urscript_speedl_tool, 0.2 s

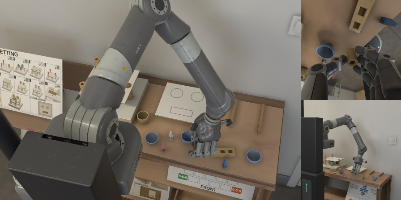R 99 1213 740, -27 96 -7, 26 1 -96, 25, tips 0 -22 174, 30 18 176, 0 26 179, -30 17 176. Camera 1302, -6 77 63, 100 7 0

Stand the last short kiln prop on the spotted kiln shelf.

speedl(in_tool([-0.096, -0.117, -0.115, 0.00, 0.00, 0.00]), a=5)
rq_move(239)
set_thumb([0.000, 0.000, 0.000])
set_index([0.000, 0.000, 0.000])
set_middle([0.000, -0.007, -0.003])
set_ring([0.000, 0.000, 0.000])
